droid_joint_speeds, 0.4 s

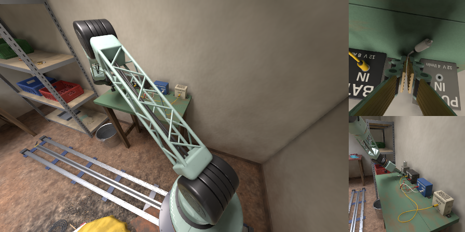R joints 5 59 75 -75 47 118, 1078 -334 26, 30 -74 -61, 93 37 0, 2. Torso joints 36. Base. Camera 34 149 628, 47 -53 -70, -75 -66 0

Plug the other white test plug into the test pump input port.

[-0.02, -0.02, 0.03, -0.01, 0.01, 0.03, 1.00, 0.000, 0.000, 0.000, 0.000]
